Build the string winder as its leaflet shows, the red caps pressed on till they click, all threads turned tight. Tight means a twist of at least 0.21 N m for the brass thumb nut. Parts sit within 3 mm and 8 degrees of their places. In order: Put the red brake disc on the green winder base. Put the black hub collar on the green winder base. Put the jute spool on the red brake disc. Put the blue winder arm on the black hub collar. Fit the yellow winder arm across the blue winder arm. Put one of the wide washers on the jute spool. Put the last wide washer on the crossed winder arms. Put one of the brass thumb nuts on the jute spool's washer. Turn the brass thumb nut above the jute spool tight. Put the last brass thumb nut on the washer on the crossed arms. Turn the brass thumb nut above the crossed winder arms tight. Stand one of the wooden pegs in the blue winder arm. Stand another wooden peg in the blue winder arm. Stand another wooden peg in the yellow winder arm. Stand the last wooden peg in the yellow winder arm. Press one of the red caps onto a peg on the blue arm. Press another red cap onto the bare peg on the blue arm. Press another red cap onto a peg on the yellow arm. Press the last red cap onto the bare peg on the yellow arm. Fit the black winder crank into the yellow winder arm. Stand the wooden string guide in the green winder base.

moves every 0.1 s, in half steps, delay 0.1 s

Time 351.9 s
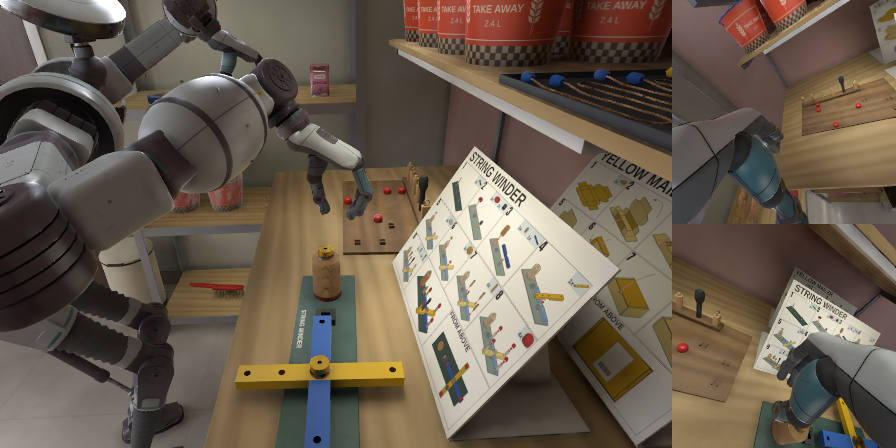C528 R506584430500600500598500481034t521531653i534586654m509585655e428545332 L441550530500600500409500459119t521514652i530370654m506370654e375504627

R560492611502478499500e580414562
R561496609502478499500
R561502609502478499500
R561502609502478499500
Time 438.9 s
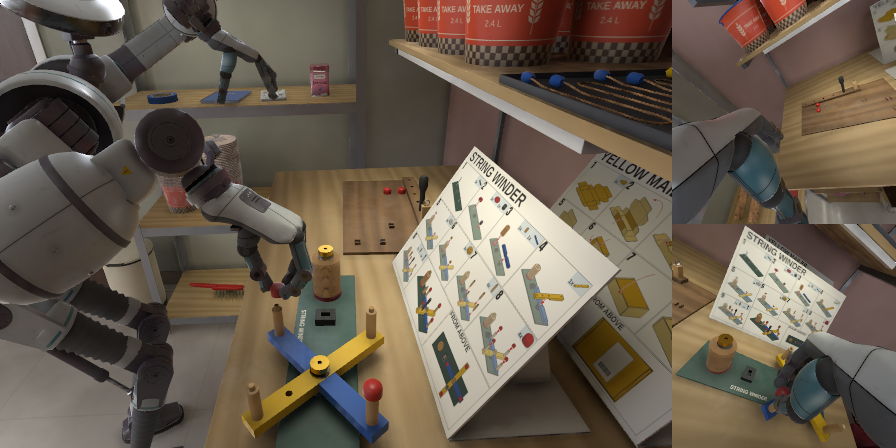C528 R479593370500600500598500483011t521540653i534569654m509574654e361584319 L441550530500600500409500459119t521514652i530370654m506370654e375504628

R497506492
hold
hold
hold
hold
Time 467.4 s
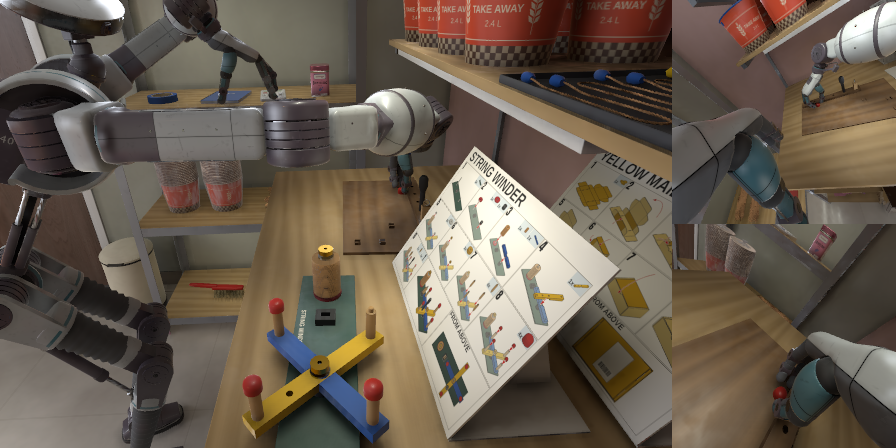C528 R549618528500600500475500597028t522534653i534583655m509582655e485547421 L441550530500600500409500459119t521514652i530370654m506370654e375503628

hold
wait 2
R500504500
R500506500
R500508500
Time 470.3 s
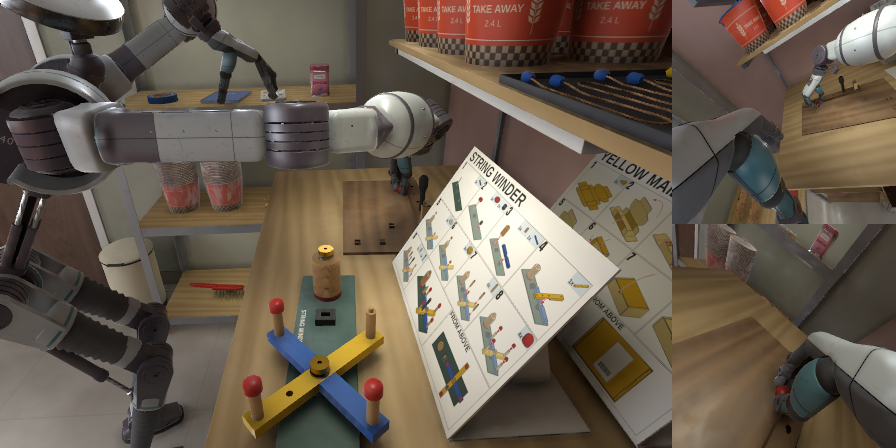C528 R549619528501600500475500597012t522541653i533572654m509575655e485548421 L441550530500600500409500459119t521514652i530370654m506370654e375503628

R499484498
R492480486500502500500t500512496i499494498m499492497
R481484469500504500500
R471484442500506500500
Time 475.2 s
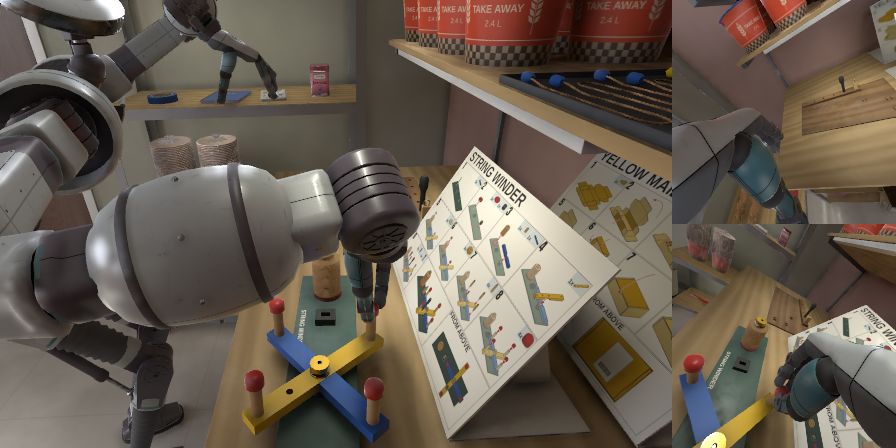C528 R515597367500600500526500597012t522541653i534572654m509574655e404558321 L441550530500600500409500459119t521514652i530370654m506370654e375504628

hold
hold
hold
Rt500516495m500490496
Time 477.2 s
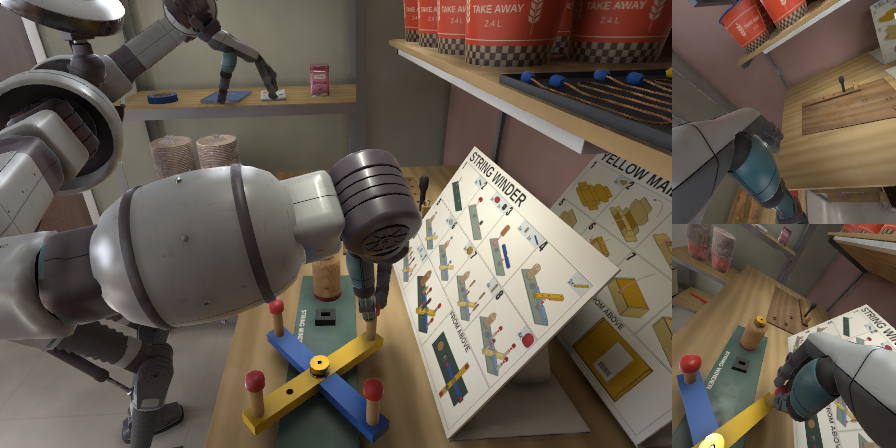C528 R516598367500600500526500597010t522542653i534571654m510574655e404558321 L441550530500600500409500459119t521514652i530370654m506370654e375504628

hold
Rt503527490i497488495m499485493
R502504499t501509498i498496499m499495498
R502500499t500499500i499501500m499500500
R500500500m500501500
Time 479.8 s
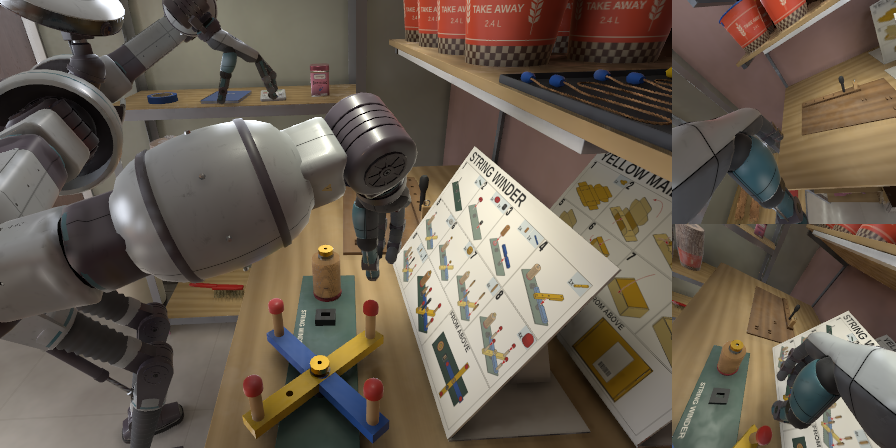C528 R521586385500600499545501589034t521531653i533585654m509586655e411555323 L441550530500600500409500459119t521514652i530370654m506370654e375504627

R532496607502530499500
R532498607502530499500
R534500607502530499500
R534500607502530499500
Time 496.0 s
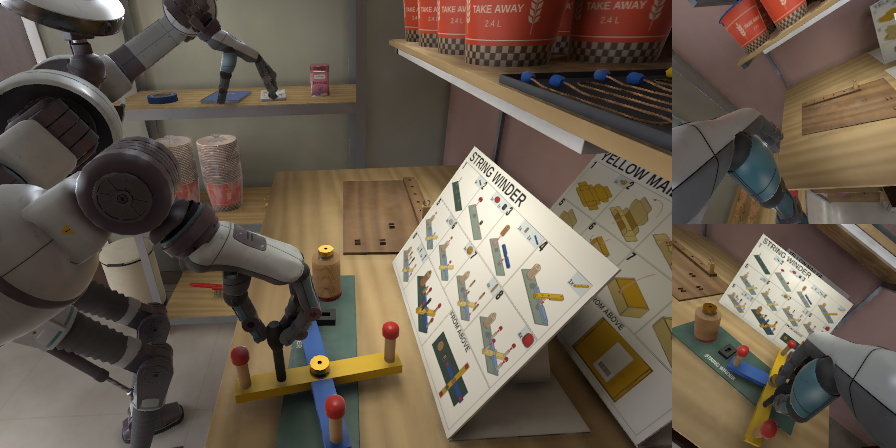C528 R482591347500600499599501517013t521540653i533574654m508574654e356584320 L441550530500600500409500459119t521514652i530370654m506370654e375503628

R500500510
R501500504502500499500
hold
R500500500
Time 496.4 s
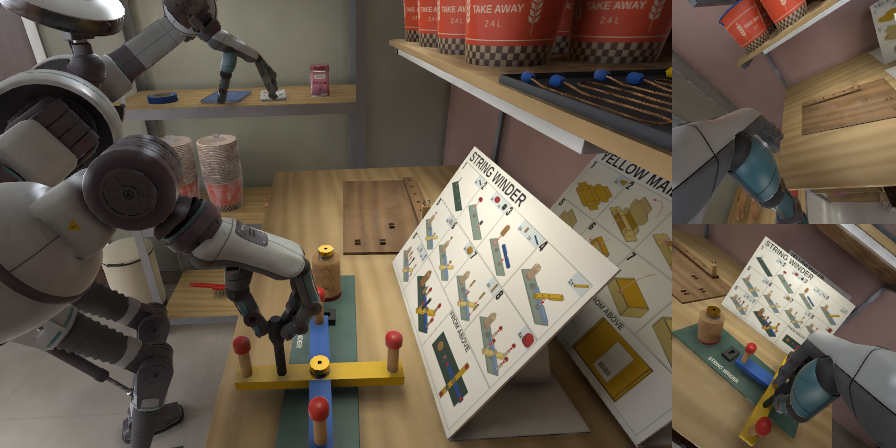C528 R482591349500600500599500517013t521540653i533574654m508574654e356584320 L441550530500600500409500459119t521514652i530370654m506370654e375503628

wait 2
R500500503
R501500504
R501500504
R501500504
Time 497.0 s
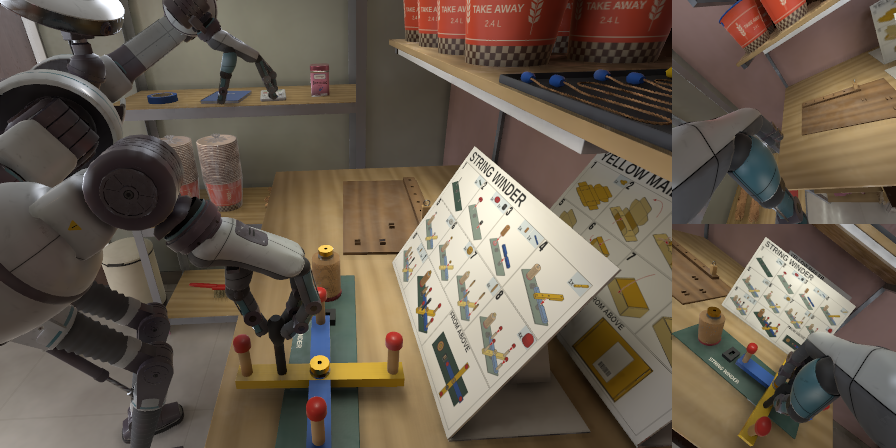C528 R482591349500600500599500517013t521540653i533574654m508574654e356584320 L441550530500600500409500459119t521514652i530370654m506370654e375503628

R500500503
hold
hold
hold
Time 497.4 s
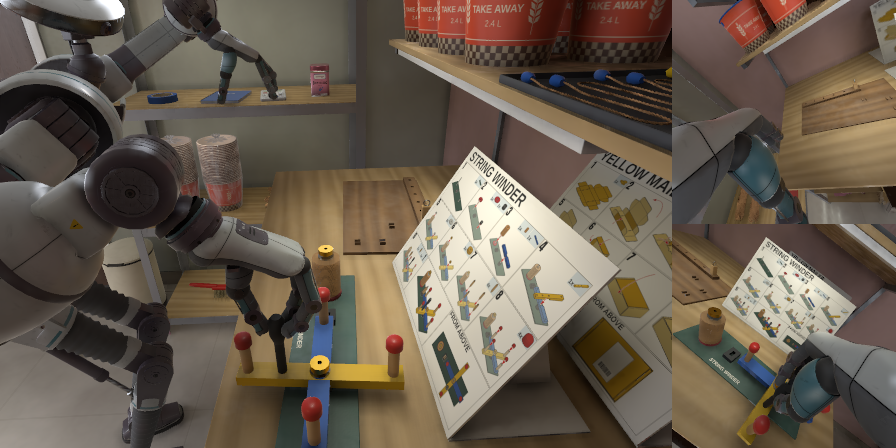C528 R482591350500600500599500517013t521540653i533574654m508574654e356584320 L441550530500600500409500459119t521514652i530370654m506370654e375503628

Rt499515495m500489495
R500500497
R499500496
R499500496
hold
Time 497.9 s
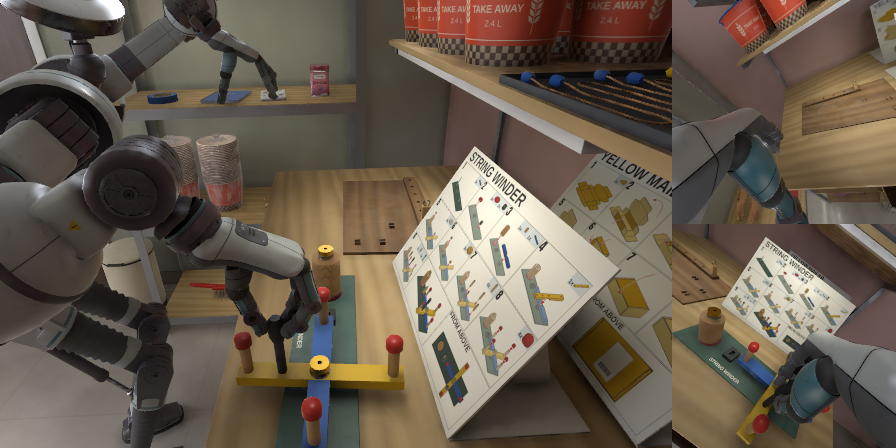C528 R482591349500600500599500517014t521540653i533573654m509574654e356584320 L441550530500600500409500459119t521514652i530370654m506370654e375503628

hold
hold
R502500499
R500500497
hold
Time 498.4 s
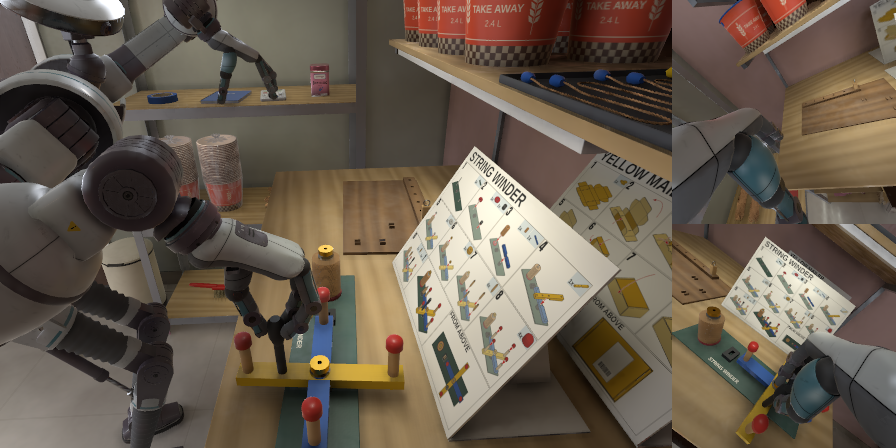C528 R482591349500600500599500517014t521540653i533573654m509574654e356584320 L441550530500600500409500459119t521514652i530370654m506370654e375503628

R500500497
hold
hold
hold
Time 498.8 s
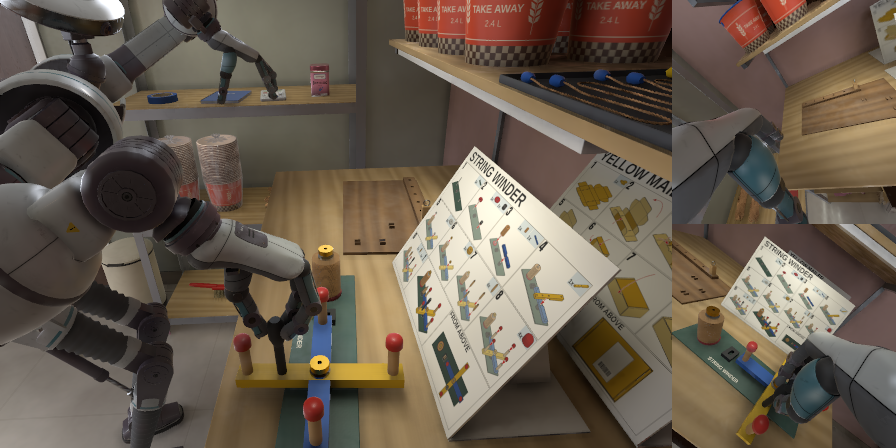C528 R482591348500600500599500517014t521540653i533573654m509574654e356584320 L441550530500600500409500459119t521514652i530370654m506370654e375503628

R499500498
hold
hold
R500500497
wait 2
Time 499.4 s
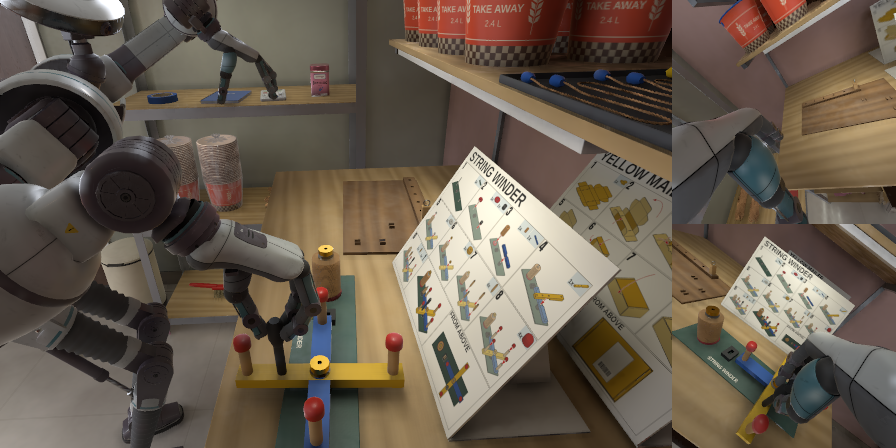C528 R482591348500600500599500517014t521540653i533573654m509574654e355584320 L441550530500600500409500459119t521514652i530370654m506370654e375503628

hold
hold
R500500503
R501500504
R501500504
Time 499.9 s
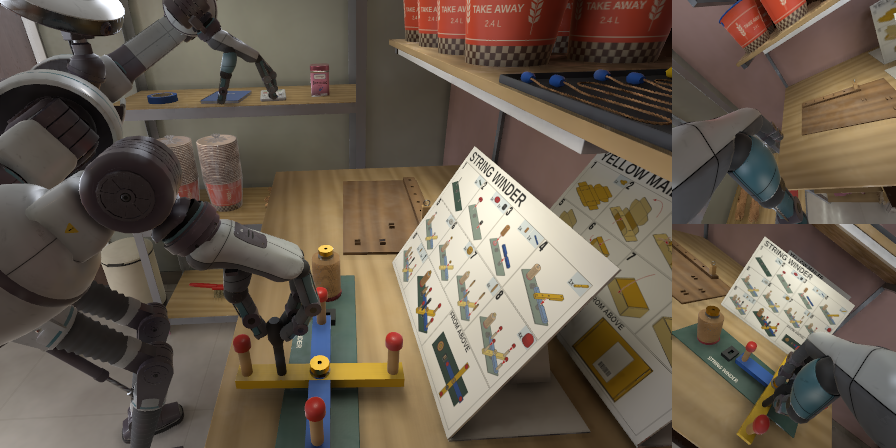C528 R482591348500600500599500517014t521540653i533573654m509574654e356584320 L441550530500600500409500459119t521514652i530370654m506370654e375503628

hold
R500500503
hold
hold
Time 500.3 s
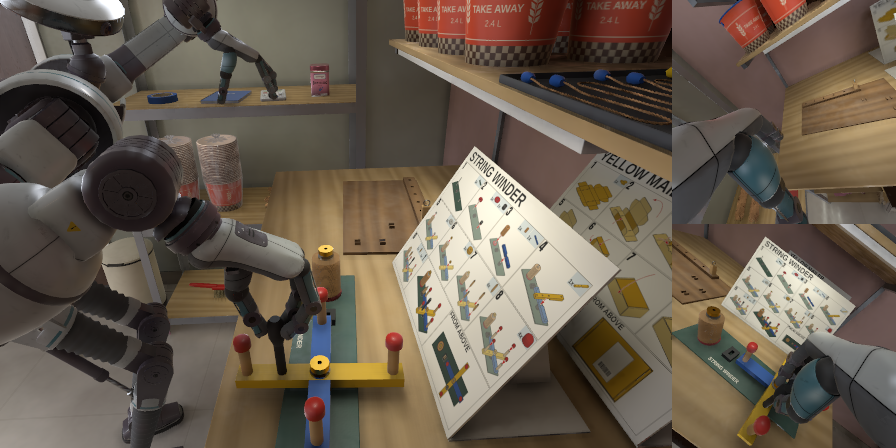C528 R482591349500600500599500517014t521540653i533573654m509574654e356584320 L441550530500600500409500459119t521514652i530370654m506370654e375503628

hold
hold
R500500503
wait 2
R501500502
hold
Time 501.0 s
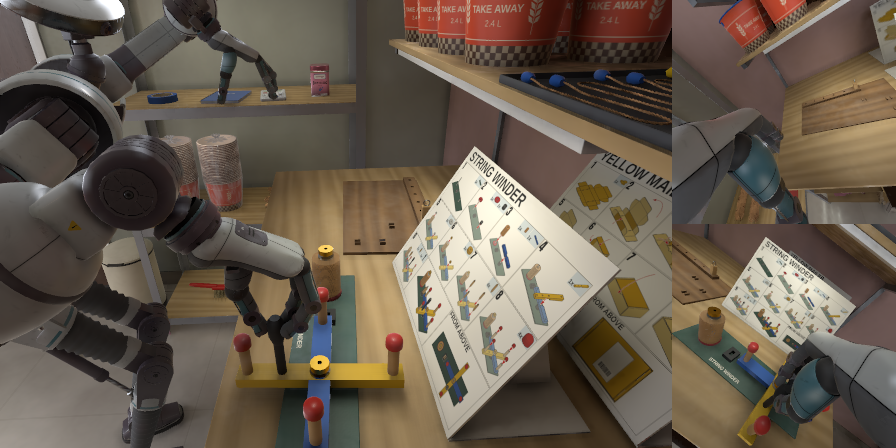C528 R482591349500600500599500517014t521540653i533573654m509574654e356584320 L441550530500600500409500459119t521514652i530370654m506370654e375503628

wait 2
Rt500508498i500497499m500494498
Rt500501500i500499500m500499500
Rt500499500i500501500m500501500
hold
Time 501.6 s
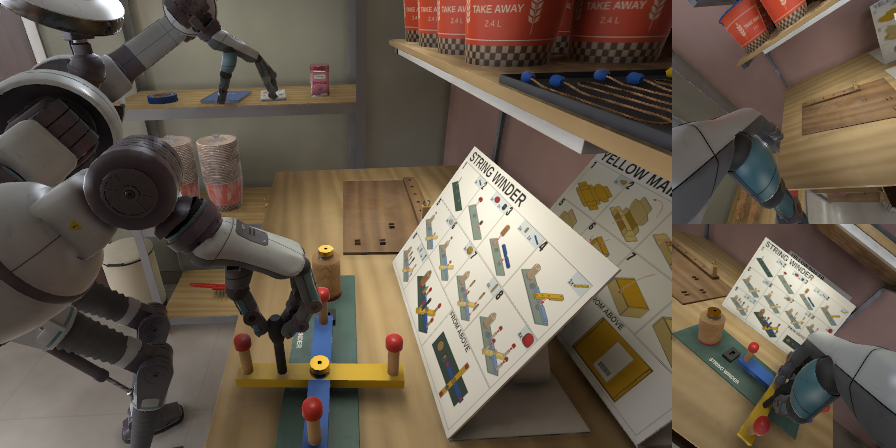C528 R482591349500600500599500517016t521538653i533574654m509575654e356584320 L441550530500600500409500459119t521514652i530370654m506370654e375503628

R500500500t500500499i500501500m500501500
Rt500499500i500502500m500501500
Rt500497500i500504500m500504500
Rt500497500
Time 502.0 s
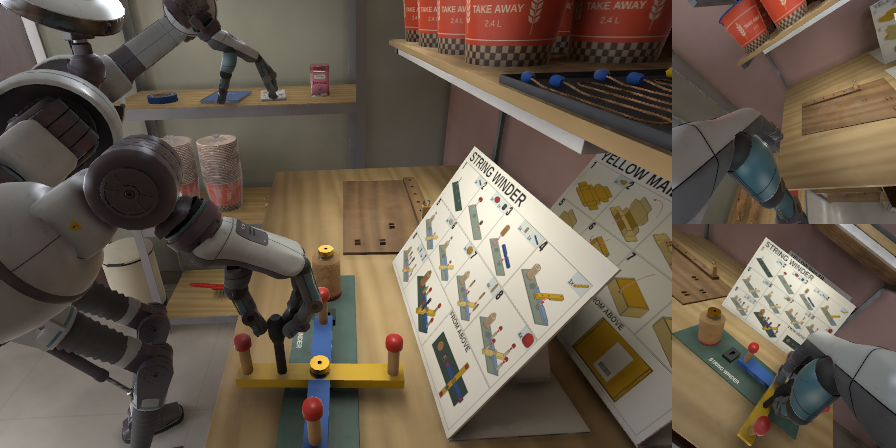C528 R482591349500600500599500517020t521536653i533576654m509577654e356584320 L441550530500600500409500459119t521514652i530370654m506370654e375503628

Rt500498500i500503500m500504500
Ri500502500m500502500
Rt500501500
Ri500501500
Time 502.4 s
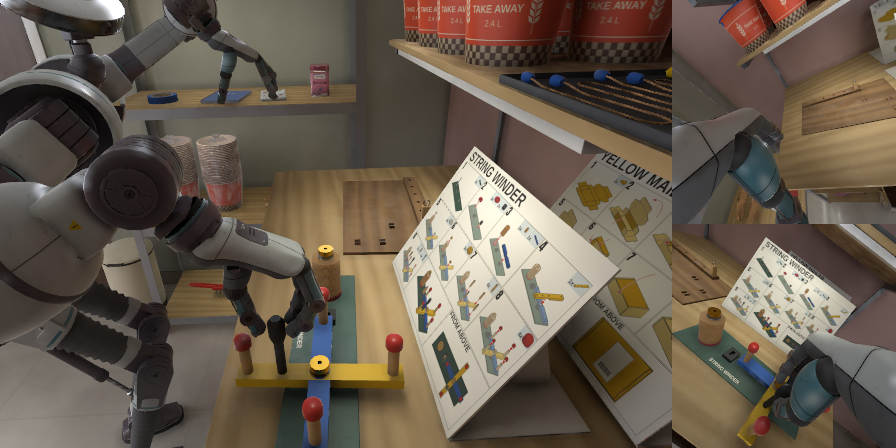C528 R482591349500600500599500517025t521534653i533580654m509581654e356584320 L441550530500600500409500459119t521514652i530370654m506370654e375503628

R500494500
R500488500i500501500
R500476500e506484495
R500464500e511482494
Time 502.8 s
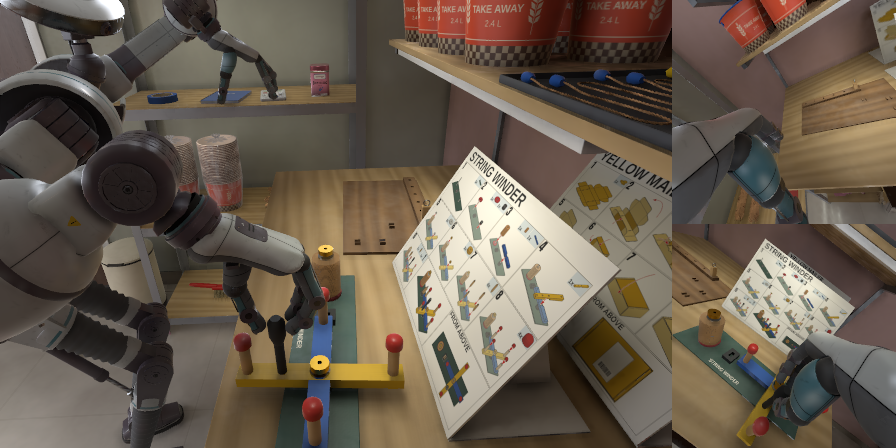C528 R482589349500600500599500517025t521535653i533581654m509581654e357583319 L441550530500600500409500459119t521514652i530370654m506370654e375503628

R500460500
R500470500
R500484500
R500494500
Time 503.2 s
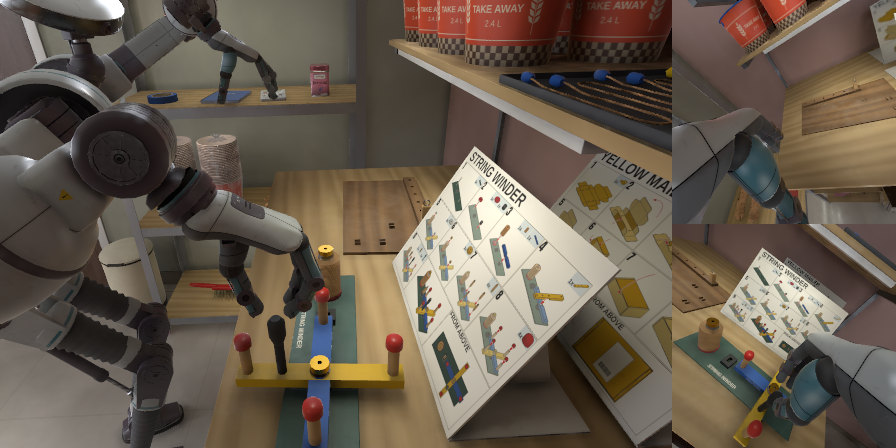C528 R482582349500600500599500517025t521535653i533581654m509581654e359581319 L441550530500600500409500459119t521514652i530370654m506370654e375503628

hold
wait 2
Rt500495501i500507502m499496497
Rt500480503i497523504m498482483
Rt500464501i493537501m498473460
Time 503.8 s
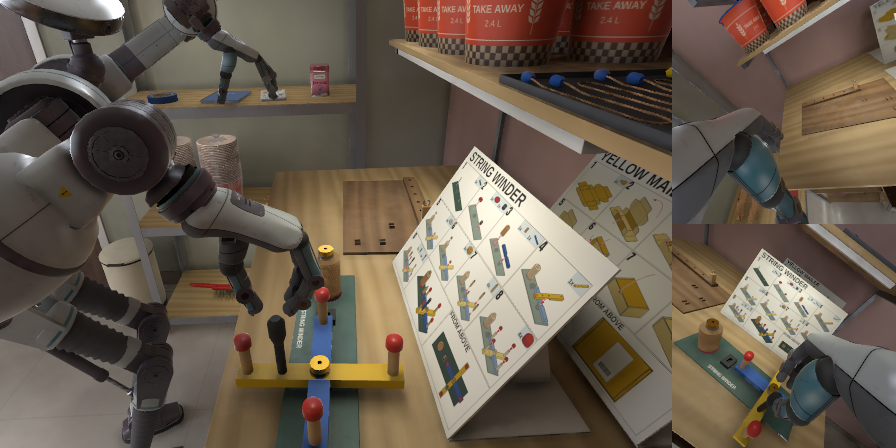C528 R482582349500600500599500517031t521530654i533589657m508574649e359581319 L441550530500600500409500459119t521514652i530370654m506370654e375503628

Rt500459498i493538497m500478452
Rt500468496i491527495m501491461
Rm501499481
Rm501499493
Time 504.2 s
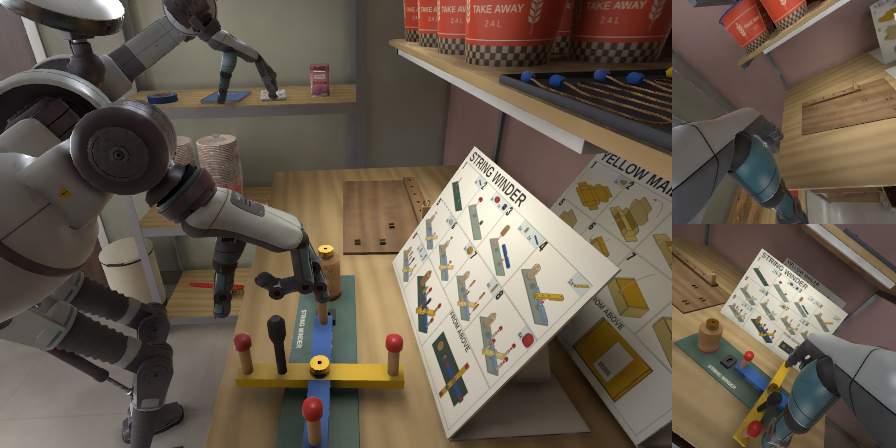C528 R482582349500600500599500517083t521488652i523628653m508553599e359581319 L441550530500600500409500459119t521514652i530370654m506370654e375503628

Rm500501495
Rm500501495
hold
hold
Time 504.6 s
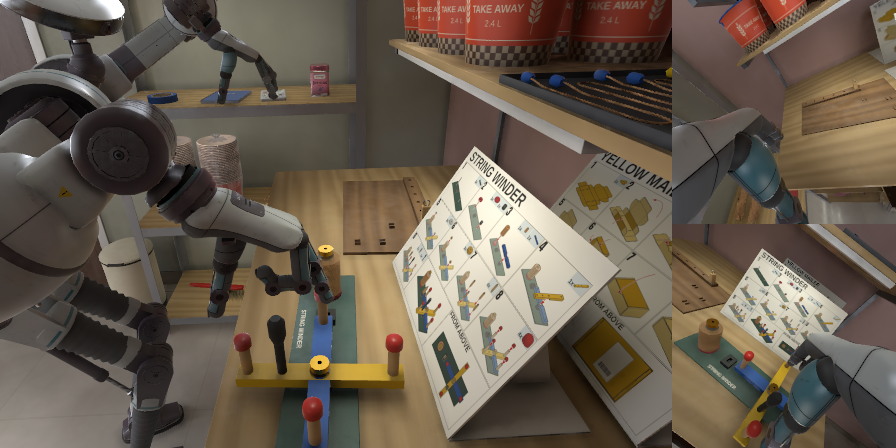C528 R482582349500600500599500517085t521486652i522629653m508554593e359581319 L441550530500600500409500459119t521514652i530370654m506370654e375503628

hold
R505496506t500503501i499492502
R512490516500502500500t500506502i499488502
R525484536t501509501i500486501
R537482558500504500500t500511501i500488500
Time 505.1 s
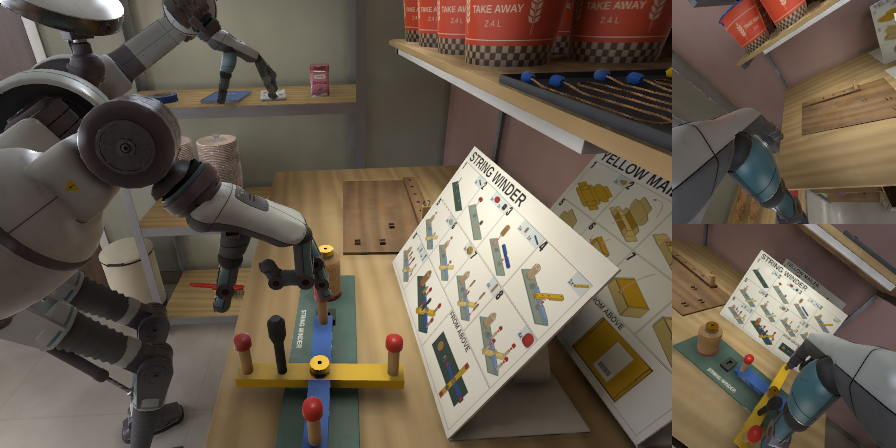C528 R485580353500600500599500516074t521491653i521617655m508554593e363579318 L441550530500600500409500459119t521514652i530370654m506370654e375503628

R548486579500504500500t500511500i500490500
R559494596500504500500t500510500i500490500
R563500608500506500500t500511500i500489500e589452497
R562506611t500511500i500489500e588448500
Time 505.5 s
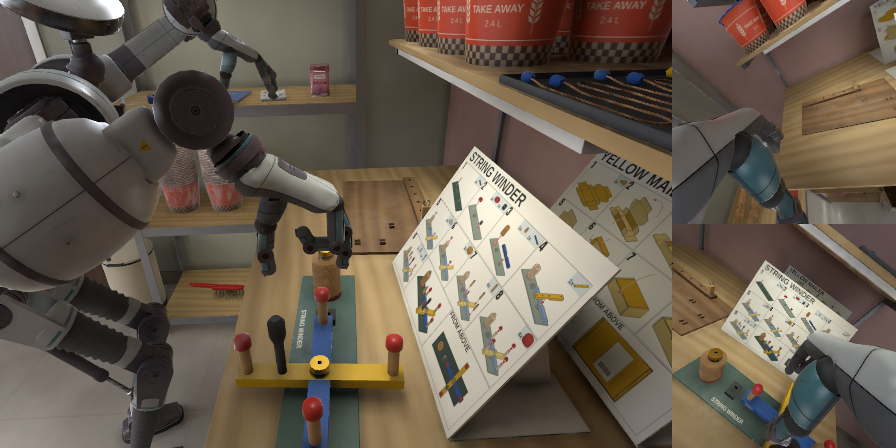C528 R496579373499600500599501512054t522505653i521604655m508554593e380571317 L441550530500600500409500459119t521514652i530370654m506370654e375503627

R561510612499504498500t500511500i500489500e593448507
R562514611500504497500t500510500i501489500e597450514
R564514613502506499500t500510500i501489500
R565512611t500510500i500495500
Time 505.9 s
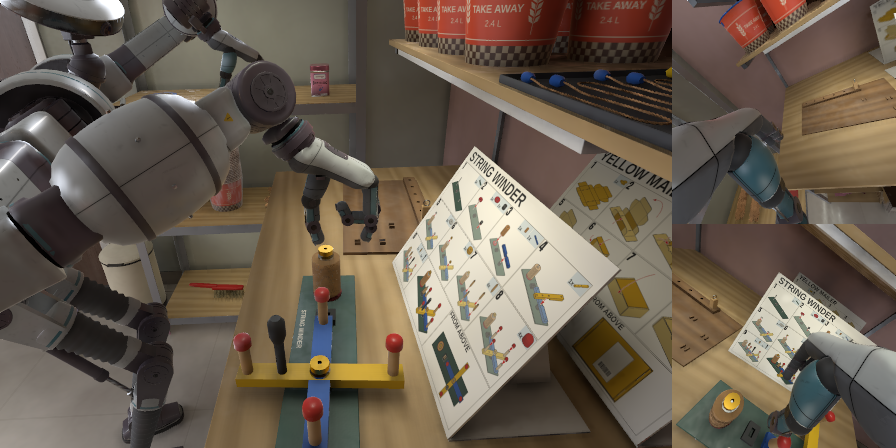C528 R509581396499600500600501508034t521517653i522591655m508554593e401560320 L441550530500600500409500459119t521514652i530370654m506370654e375503627

R565514611500504497500t500510500i500496500
R567514610500504497500t500505500i500499500
R566514608502506499500t500502499i501493499m500500499
R567514607502506499500i500498500m500501500
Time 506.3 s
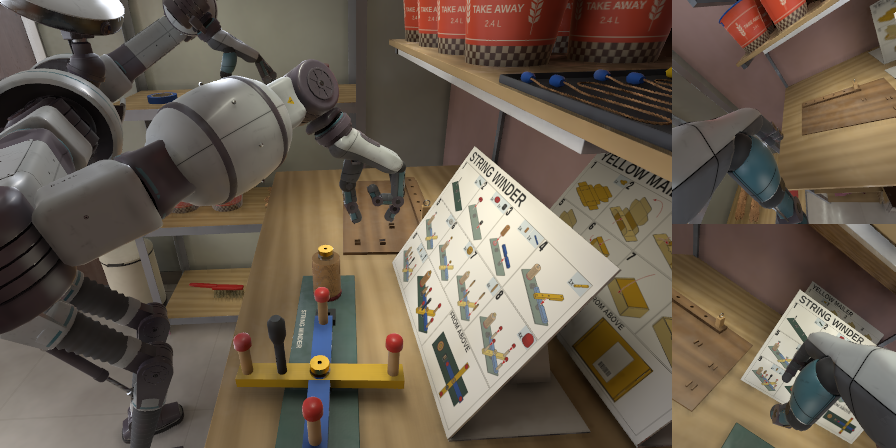C528 R523584420499600500600501505024t521526653i523587655m508554593e424548329 L441550530500600500409500459119t521514652i530370654m506370654e375503627

R570516608499506498500t500503500e609456570
R570516608499506498500t500504500i500498500e605464578
R570520608502506499500t500511499i501490498m500500497
R570518605502508499500t500501500i500501500m500500501
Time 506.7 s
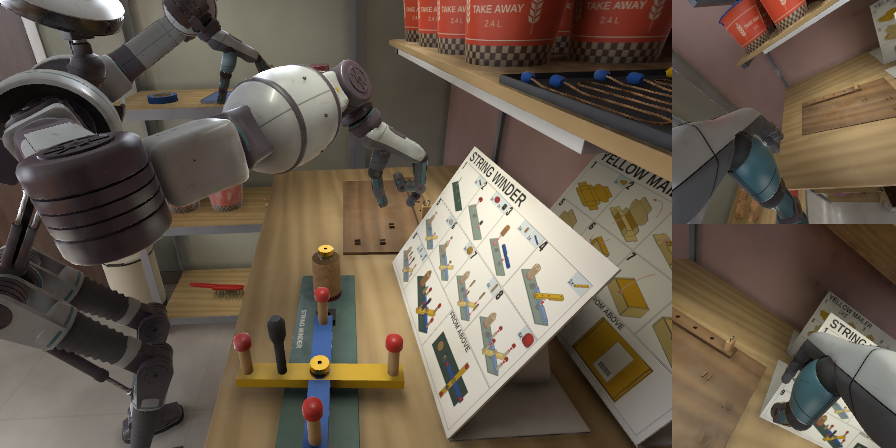C528 R538588443499600499600501500018t521530653i523582654m508555592e447539346 L441550530500600500409500459119t521514652i530370654m506370654e375503627

R569524603500508497500t500500501m500500501
R568528602500508497500t500497501m500500502e579486593
R559532591500506497500
R548536579500504497500
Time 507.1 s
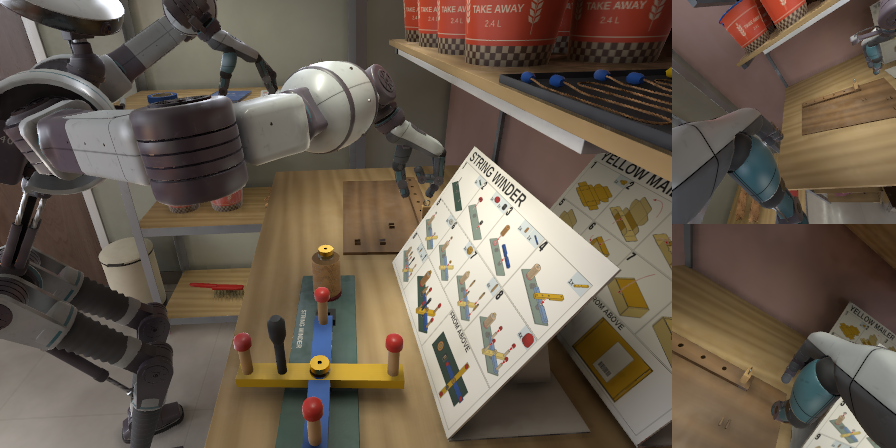C528 R551595465499600499600501495020t521530653i523586655m508555593e464535366 L441550530500600500409500459119t521514652i530370654m506370654e375503627

R535532562500504497500
R524528545
R515522529
R508516517
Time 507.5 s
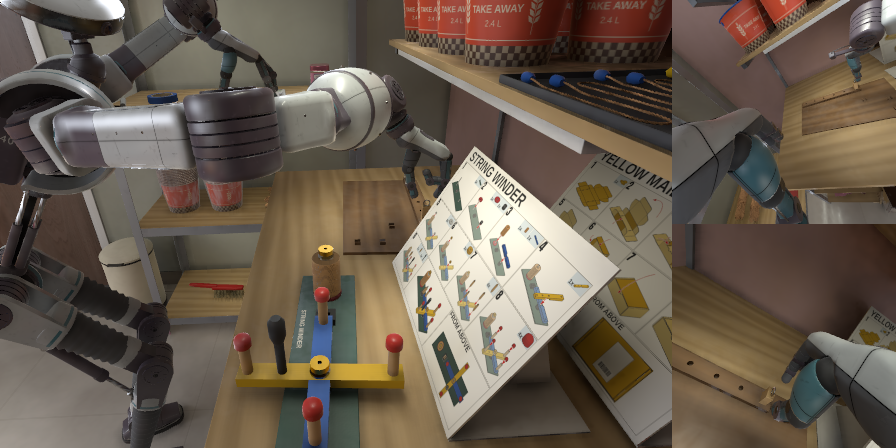C528 R557601476499600499600500493020t521530653i523586655m508555593e471535377 L441550530500600500409500459119t521514652i530370654m506370654e375503627

R503508508
hold
hold
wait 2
R501510502
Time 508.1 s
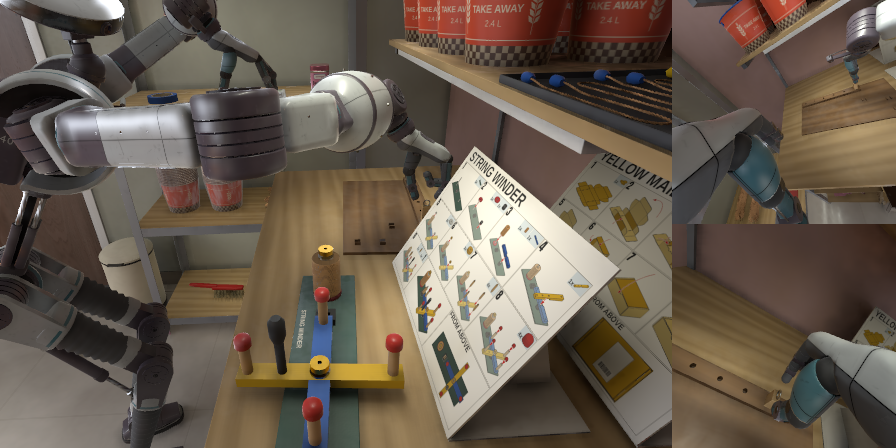C528 R557602477500600500600500493020t521530653i523586655m508555593e471535378 L441550530500600500409500459119t521514652i530370654m506370654e375503628

R501522502
R503534500e503516500
R502538499e503518500
R502532499e500514497
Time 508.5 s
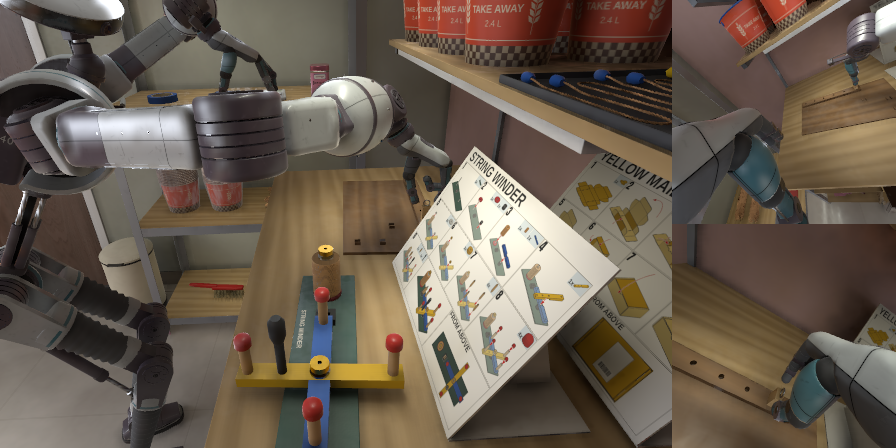C528 R557607477500600499600500493020t521530653i523586655m508555593e472538379 L441550530500600500409500459119t521514652i530370654m506370654e375503628

R500518500e501512502
R500508500e501502502
hold
hold
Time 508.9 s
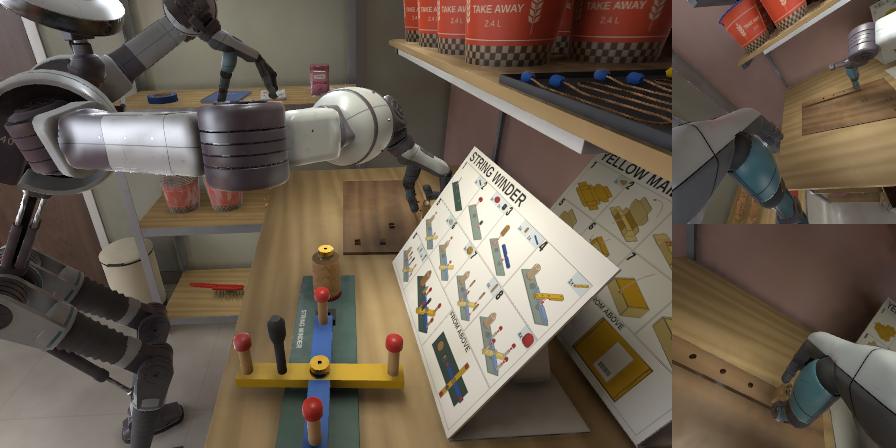C528 R557611477500600500600500493020t521530653i523586655m508555593e472539379 L441550530500600500409500459119t521514652i530370654m506370654e375503628

hold
Rt500504500i500498500
R500498500t500507500i500495500
hold
